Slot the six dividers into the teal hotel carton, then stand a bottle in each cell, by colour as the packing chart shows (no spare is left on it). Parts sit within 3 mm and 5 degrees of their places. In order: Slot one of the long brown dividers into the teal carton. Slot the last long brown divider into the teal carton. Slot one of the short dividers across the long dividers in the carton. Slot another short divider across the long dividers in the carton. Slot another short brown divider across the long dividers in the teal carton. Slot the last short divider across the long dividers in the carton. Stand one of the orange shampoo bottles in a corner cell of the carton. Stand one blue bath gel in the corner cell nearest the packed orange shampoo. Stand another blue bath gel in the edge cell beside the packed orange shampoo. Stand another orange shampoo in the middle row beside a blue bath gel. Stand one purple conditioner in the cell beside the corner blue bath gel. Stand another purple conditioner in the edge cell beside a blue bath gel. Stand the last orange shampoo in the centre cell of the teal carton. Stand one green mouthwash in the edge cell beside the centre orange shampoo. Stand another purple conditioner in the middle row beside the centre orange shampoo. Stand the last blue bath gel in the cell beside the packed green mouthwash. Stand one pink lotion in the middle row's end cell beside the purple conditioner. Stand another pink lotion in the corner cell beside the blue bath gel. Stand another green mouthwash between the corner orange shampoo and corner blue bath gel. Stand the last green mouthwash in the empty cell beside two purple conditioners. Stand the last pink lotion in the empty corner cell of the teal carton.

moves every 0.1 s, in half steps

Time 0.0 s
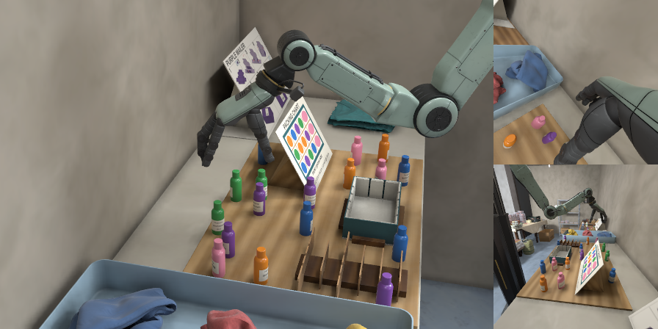C527 R494651560500600500401500489115t519487648i527625649m505626650r484626645e600631578

hold
Rm500498500
Ri497500500m500477498r500488501
Ri495500500m501448482r500451492
Ri494500499m502437455r502431465
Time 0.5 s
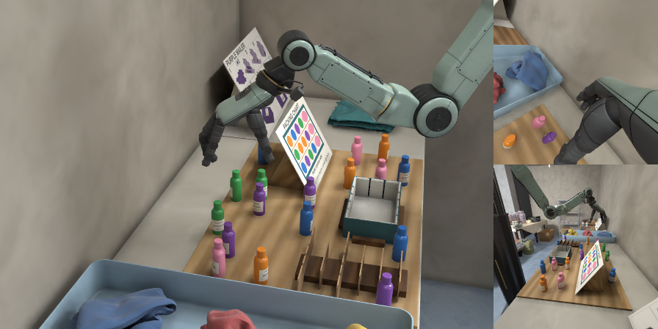C527 R494651560500600500401500489104t519487648i524625649m505596645r484604646e600631578

Ri495500499m502456451r503443438
Rm502483467r504475447
Rm501496487
Rm500499493r500500492
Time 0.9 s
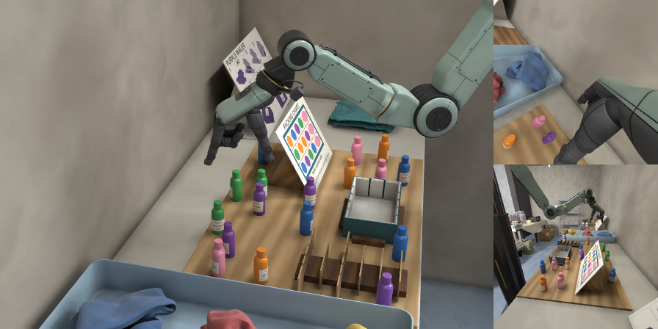C527 R494651560500600500401500490080t520487647i520620650m508553595r487548582e600631578

Ri500501500m500500494
R503504505500502500500t500503501i500498500m500500496
R508510515500506500500t500507501i500494500
R515518527499518502500t500510501i500491500
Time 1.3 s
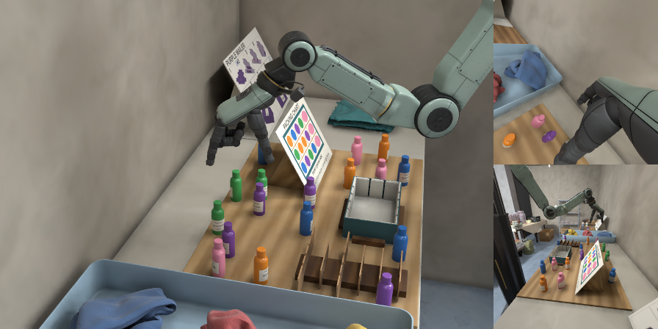C527 R495652561500600500400500492075t520490648i520616650m508553590r487548580e601631579

R520524533501532504500t500510500i500491499
R523528538503544505500t500510500i500491500
R524532540503552505500t500510500i500491500
R523532544502554507500t500511500i500490500
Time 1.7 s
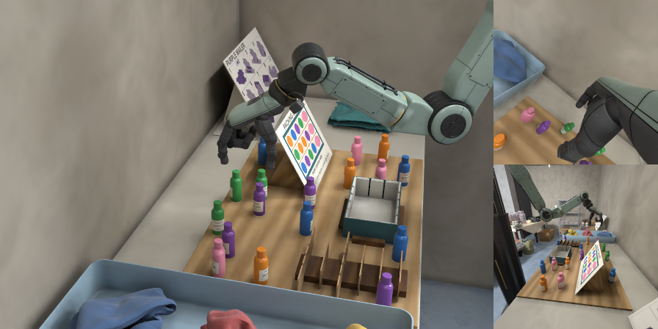C527 R499657568497600501402497518057t520502649i520606650m508553590r487548580e610635579

R525532544502554507500t500511500i500489500
R523532542503552505500t500511500i500489500
R522530540503546505500t500510500i500489500
R518524532501534502500t500510500i500490500
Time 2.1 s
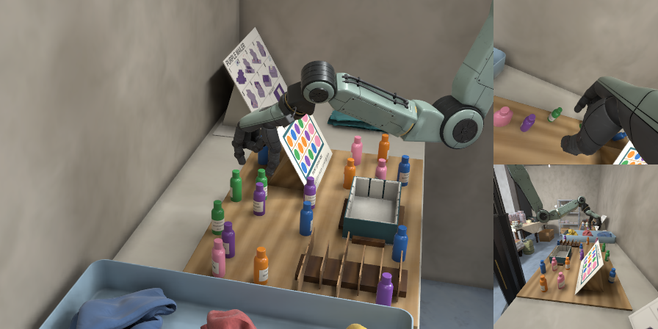C527 R504664579493600504419492558034t520518649i520590650m508553590r487548580e616638579

R514518525502520501500t500510500i501490500
R508512515502508501500t500510500i501489500
Rt500510500i501490500
Rt500510500i500495500
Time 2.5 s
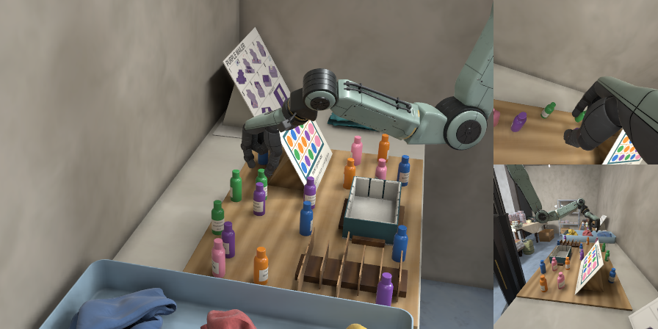C527 R506667582493600505424491565015t520530649i521577650m508552590r487548580e617638579

Rt500501500
Rt501509497i502489497m500500498r500501498
Rt500502500i500498500m500500501r500501500
Rt500503501m500500501r500500501 B497500503
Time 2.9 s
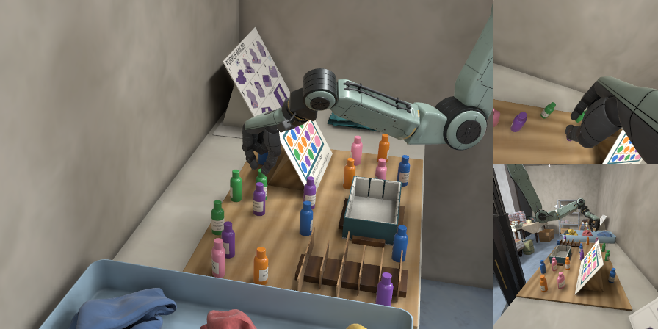C527 R506667582493600505424491565003t520538648i522569649m508552589r487549579e617638579

Rt499499501m500500501 B489500512
R502498501t500509497i501491497m500500498r500500498 B476499526
Rt500501500i500501500m500500499r499500500 B464499539
R509494496r500500501 B454498548
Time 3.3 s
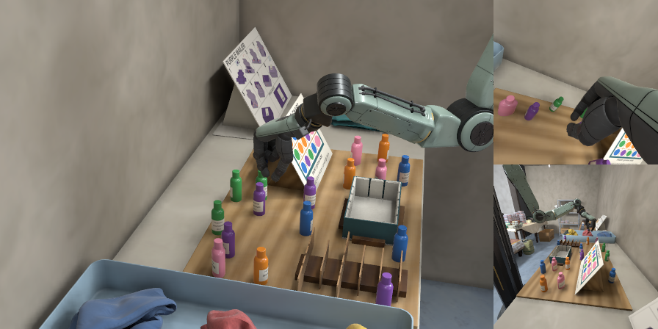C527 R516668572493600505420492559000t520542647i522568649m508553589r487549579e627638577

Rm500500501r500500501 B449498554
Rt500499500 B448497555
B452498551
B458498543
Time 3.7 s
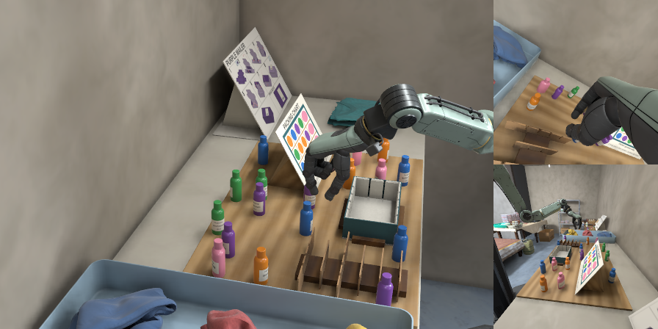C527 R543667551491600504411491545004t520539649i521573650m508553590r487549580e651638574

B468499533
B480499521
R496502501
R491504502
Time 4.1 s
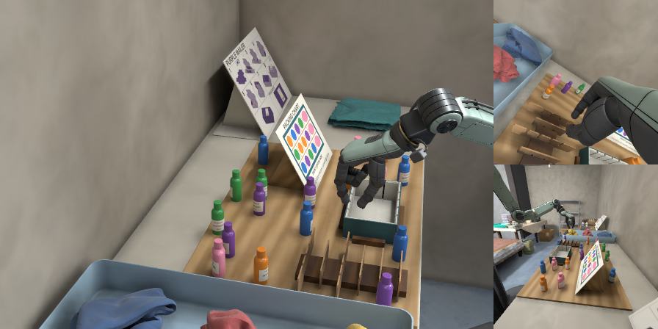C527 R556667544491600503408490539005t520539648i521573650m508553590r487549580e662638574

hold
hold
hold
hold
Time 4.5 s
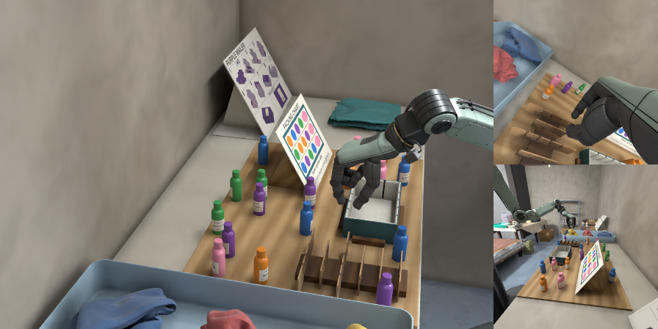C527 R555667544492600503408491539005t520539648i521573650m508553590r487549580e661638574

R500504500
R496518499e500516500
R498532499e500534500
R502542501e500542500
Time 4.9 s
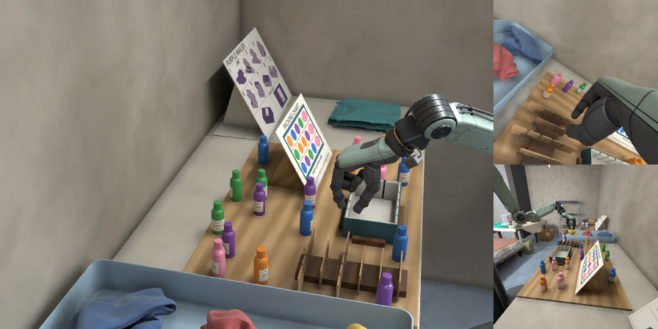C527 R555671544492600503408491539005t520539648i521573650m508553590r487549580e662642574

R502550501e502542501
R500550500e502542501
R500542500e500542500
R500542500e500542500
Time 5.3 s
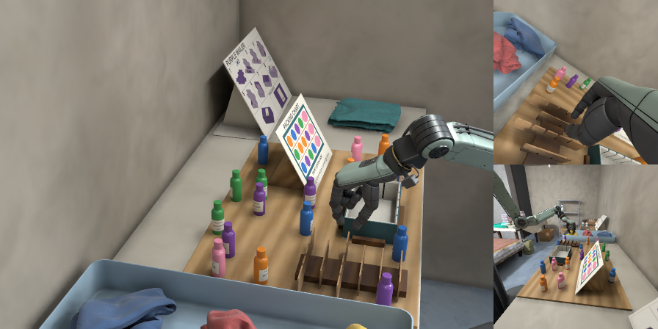C527 R555682544491600503408491539005t520539648i521573650m508553590r487549580e662651574

R500542500e500542500
R500542500e500542500
R500540500e500542500
R500540500e500542500
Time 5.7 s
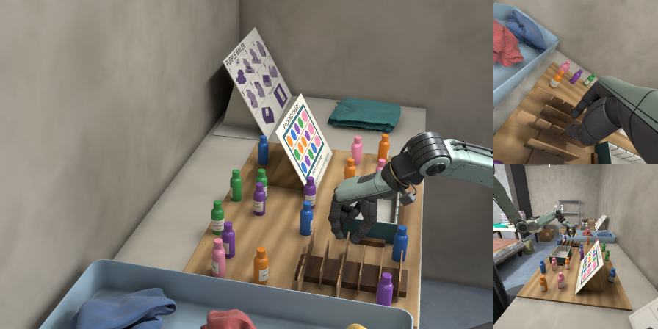C527 R555691544491600503408491539005t520539648i521573650m508553590r487549580e662660574

R500540500e500542500
R500536500e498540499
R500524500e496536499
hold
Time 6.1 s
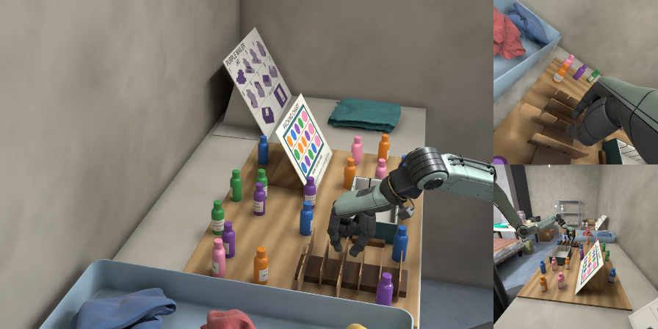C527 R555699544492600503408491539005t520539648i521573650m508553590r487549580e662669574

hold
hold
hold
hold
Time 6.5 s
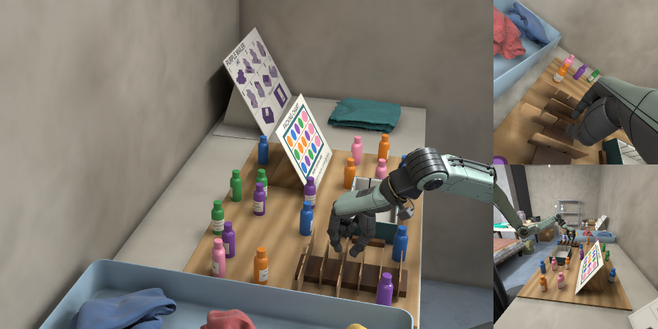C527 R555698544491600503408491539005t520539648i521573650m508553590r487549580e661669574

R497508503
R494514507500502500500
R495518505
R498520501
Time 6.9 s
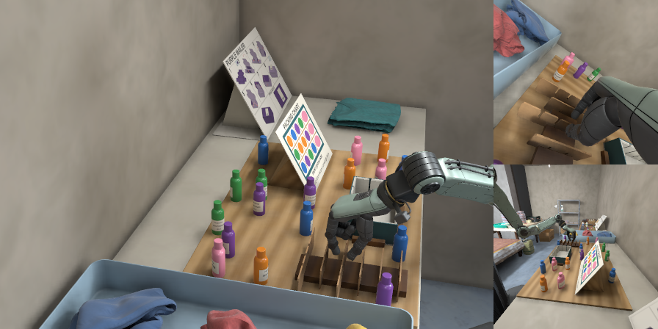C527 R554702545492600503409491540005t520539648i521573650m508553590r487549580e661669574

R500526500
R500528500
R502518501
hold
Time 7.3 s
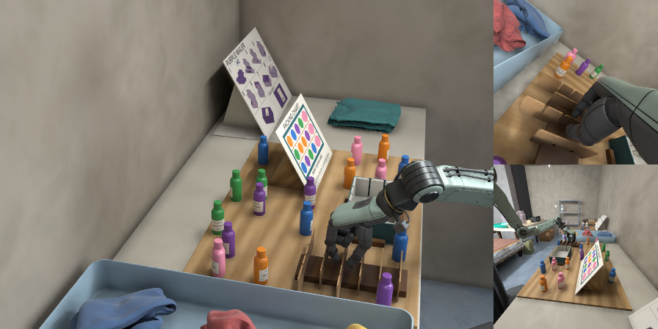C527 R554706545492600503409491540005t520539648i521573650m508553590r487549580e662670575

R500500500
Rt500501500i500499500
Rt500505500i501496500
hold
Rt499504500i500495500
Rt500504500i500496500
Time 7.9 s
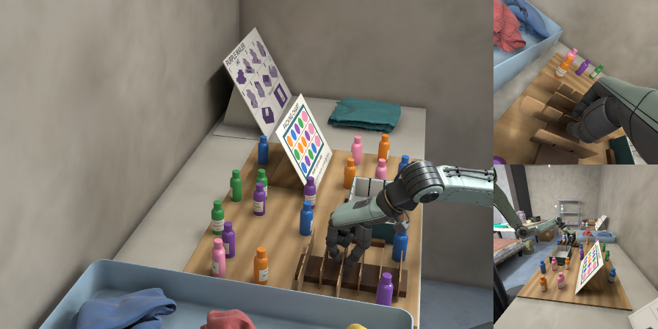C527 R554706545492600503409491540000t520544649i522569650m508553590r487549580e663670575

Rt500504500i500495500
Rt500504500i501495500
Rt500501500i500497500
Rt501504498i501495498m500500499r500500499
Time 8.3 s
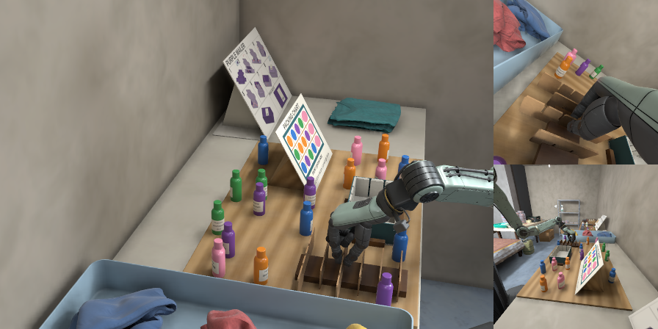C527 R554706545491600503409491540000t519546649i522565651m508553590r487549580e663670575

Rt501509496i502491496m500499496r500500496
R500498500t501513495i502489495
R500484500t501512496m500500496r500500496
R500468500m500500496r500500497
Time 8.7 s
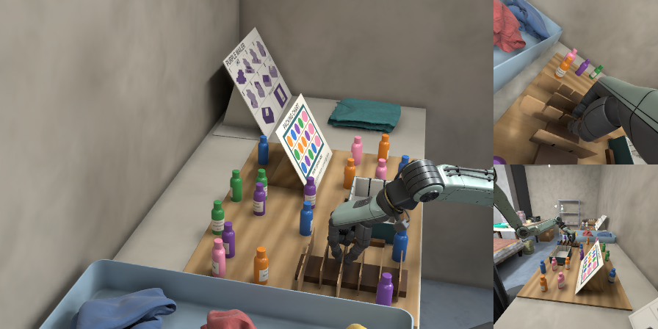C527 R554705545492600503409491540000t520547648i522564650m508552585r487549576e662670574

R501448502m500500496r500500497
R503436511m500500496r500501497
R511434534
R521444558m500500496r500501497
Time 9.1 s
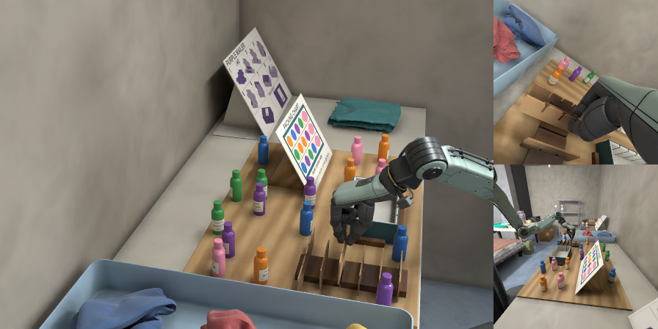C527 R555692548491600503409491540000t520547648i522564650m508552580r487550572e661669575

R528460577
R533476588m500501497r500501497
R534490593
R533496595
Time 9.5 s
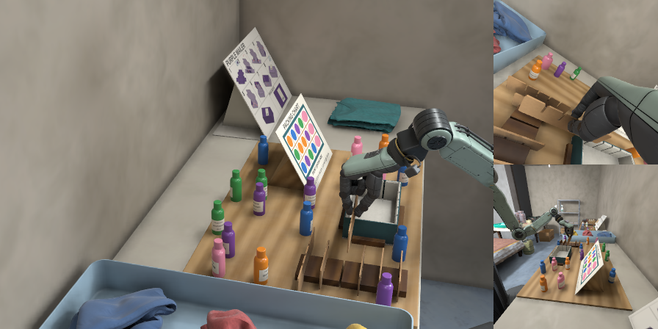C527 R562686567491600503409491540000t520547648i522564650m508553577r486551568e668672582

R535500595
R535500595
R533500595
R533502595
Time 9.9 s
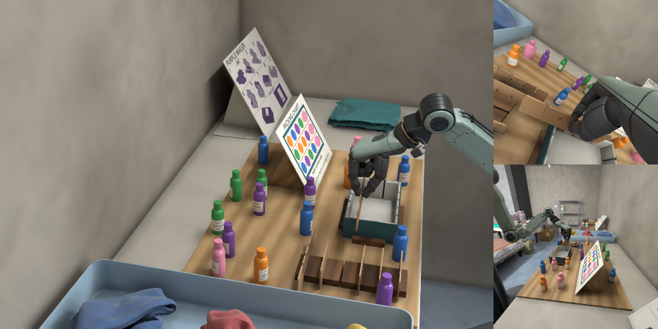C527 R570685588491600502409491540000t520548648i522564650m508553577r487551568e678674588

R531504588m500501499r500501499
R528506579
R521508558
R513508535
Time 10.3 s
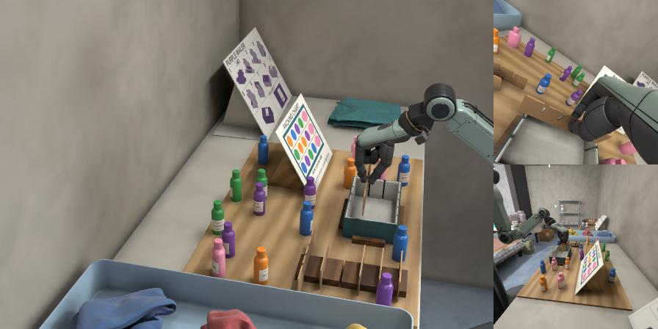C527 R576687605491600502409491540000t520548648i522564650m508554576r486552567e684675591

R504504514
hold
hold
hold
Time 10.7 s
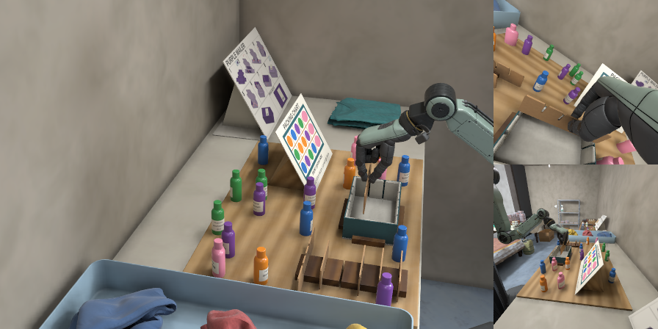C527 R576687607492600503409491540000t520548648i522564650m508554576r486552567e685675591

hold
R501504502
R501506502502500501500
R501508502
